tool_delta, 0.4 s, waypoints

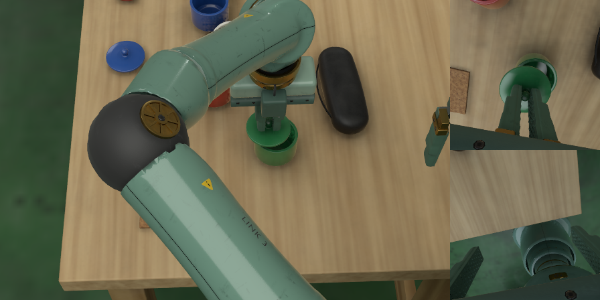R 293 775 452, 0 100 0, 100 0 3, 110. L 48 904 584, -1 100 0, 100 1 4, 10. Camera 998, -1 86 51, 100 2 0

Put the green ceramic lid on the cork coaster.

R500499500500500500500 L442377523500500500490
